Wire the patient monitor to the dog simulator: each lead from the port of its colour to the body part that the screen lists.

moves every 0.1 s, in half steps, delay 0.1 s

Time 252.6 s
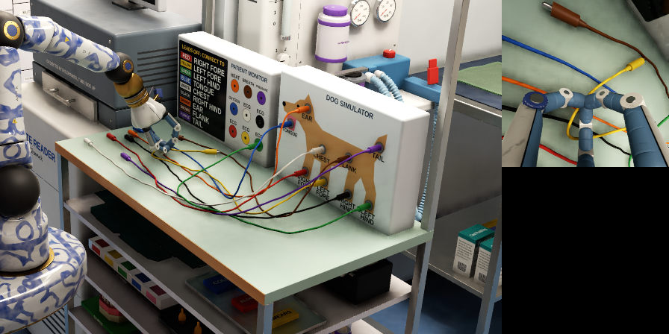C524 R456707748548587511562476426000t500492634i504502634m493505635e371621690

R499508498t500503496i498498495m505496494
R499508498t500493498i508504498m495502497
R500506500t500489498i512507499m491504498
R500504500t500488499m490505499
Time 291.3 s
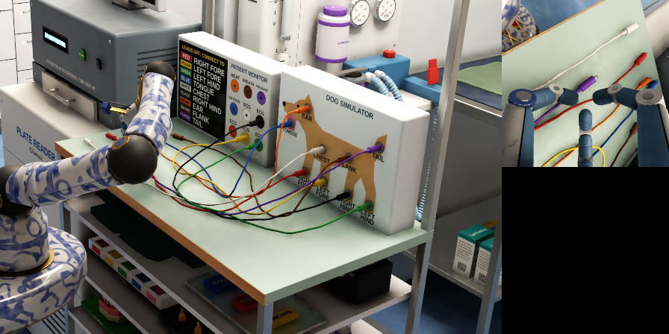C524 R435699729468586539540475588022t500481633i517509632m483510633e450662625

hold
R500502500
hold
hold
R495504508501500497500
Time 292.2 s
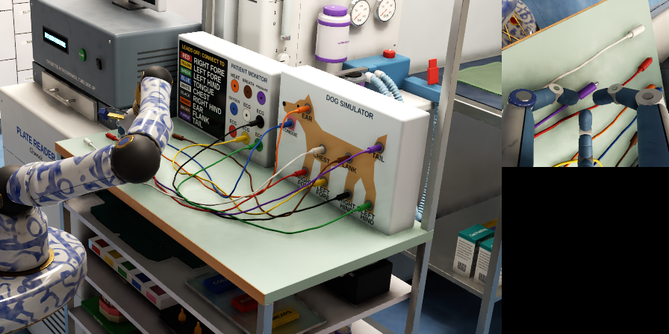C524 R433704732469587539537473589022t500481633i517509632m483510633e451663627

R497522502502498496500
R500512500
Rt500502501i498499500m502498500
Rt500504501i496498500m504497500
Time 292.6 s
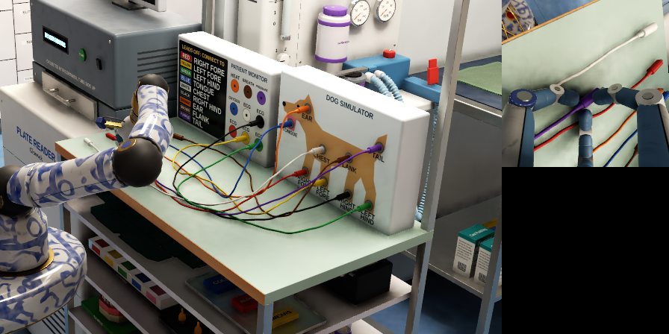C524 R432708732471587539536472589021t500483632i517509632m484510633e452665627

R503508501
R503508501t500504500i496498500m504497500
Rt500504500m504497500
Ri496498501m504497500
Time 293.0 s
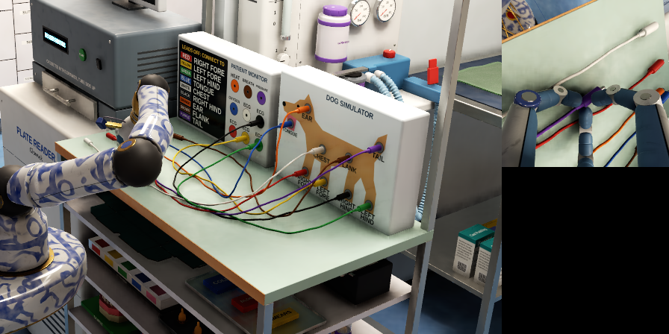C524 R432708732471587539536472589014t500487632i514509632m488508632e452665627

Rt500499500m500499500
R503508501
Ri497497501m499500499
R502508499t500501500i501500502m501499500
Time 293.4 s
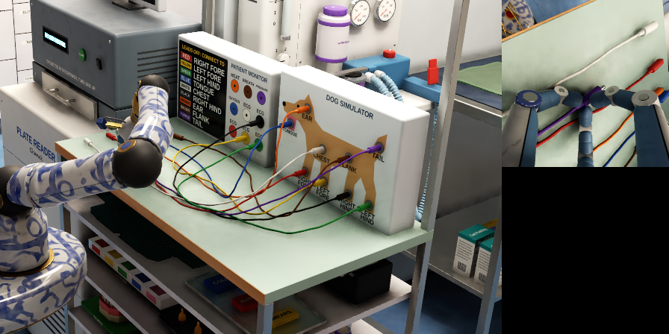C524 R433708732471587540536471589011t500487633i512508631m489507633e452665626

R500506500t500504497i496497498m506497496
R500502500t500505497m506496496
R500500500t500505497i495496497m507496495
R500494500i495497498
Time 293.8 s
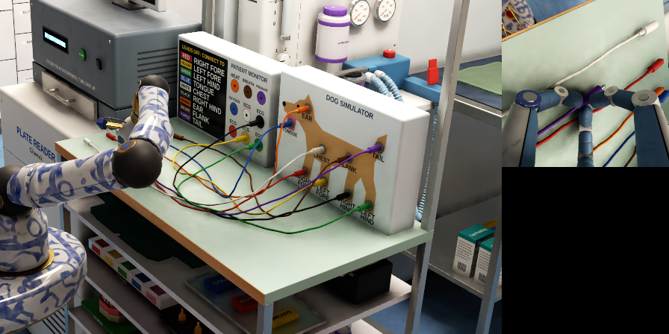C524 R433708732471587540536471589009t500488632i511507630m490506632e452665626

R500488500t500505497i496497499m507495496
R500482500t500506497i496498499m507495495
R500478500t500507496m508494494
R500476500t500507496i496498498m509493493
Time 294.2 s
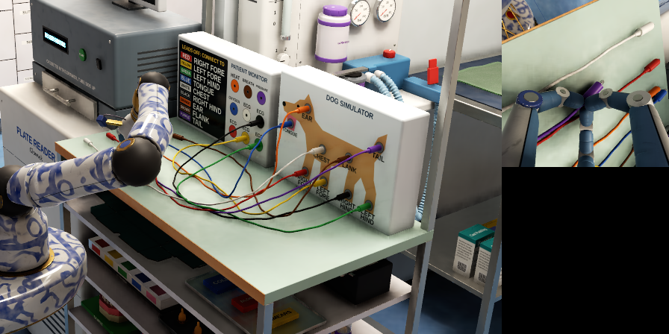C524 R433706732471587540536471589003t500489631i507504628m492506632e452664627

R500480500t500507495i495497497m510493492
R500488500t500508495m511492491
R500496500
Rt500507496i497498498m509493493
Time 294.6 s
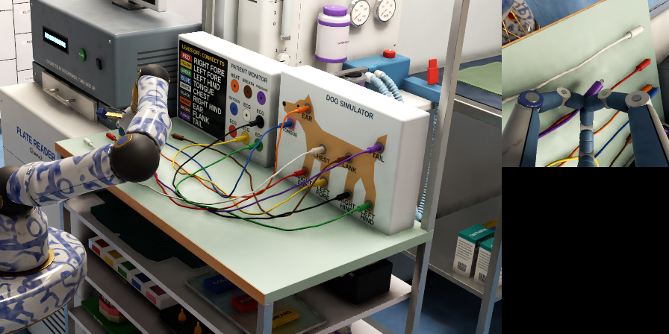C524 R433702732471587540536471589001t500490631i506503628m493506632e451662627

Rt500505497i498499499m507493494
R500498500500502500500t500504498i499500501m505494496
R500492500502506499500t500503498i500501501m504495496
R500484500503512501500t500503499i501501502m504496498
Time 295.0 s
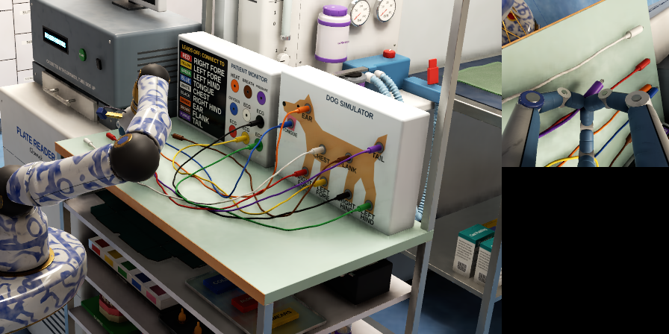C524 R433701732471587540536471589002t500491632i506503629m493506632e451662627

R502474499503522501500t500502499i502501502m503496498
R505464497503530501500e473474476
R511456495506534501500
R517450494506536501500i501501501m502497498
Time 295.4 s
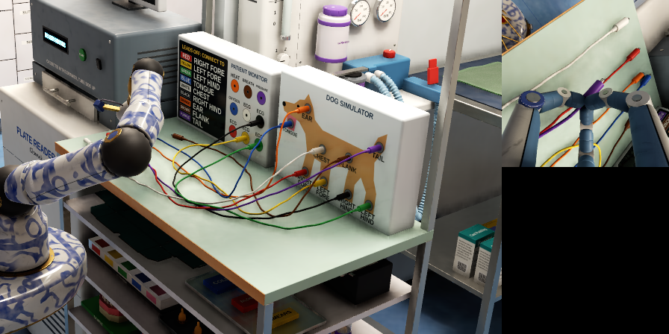C524 R433696732478586546550470581002t500490633i507504630m493506633e446658623

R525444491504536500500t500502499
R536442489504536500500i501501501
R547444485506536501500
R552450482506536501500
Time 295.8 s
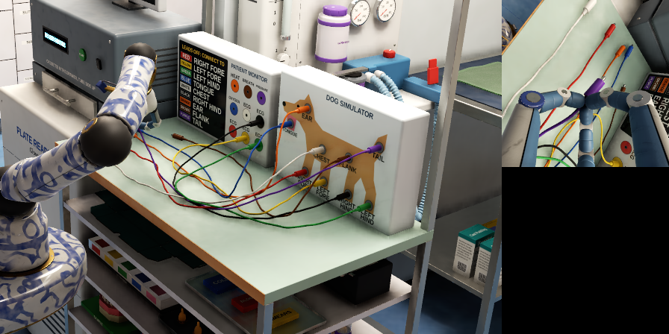C524 R439684730492584553570467563003t500490633i508505631m493505633e437650618

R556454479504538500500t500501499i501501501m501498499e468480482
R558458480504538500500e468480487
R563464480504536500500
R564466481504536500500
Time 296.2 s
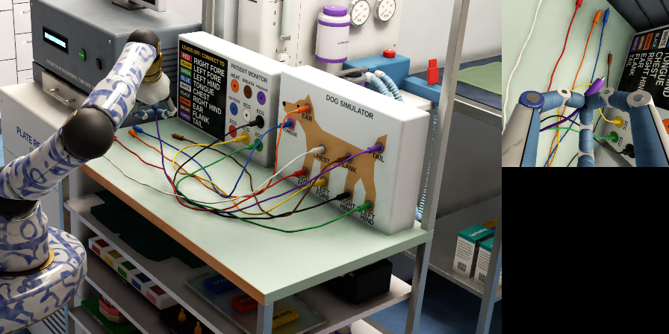C524 R452673726507582557585465539003t500490633i508505631m493505633e430645614

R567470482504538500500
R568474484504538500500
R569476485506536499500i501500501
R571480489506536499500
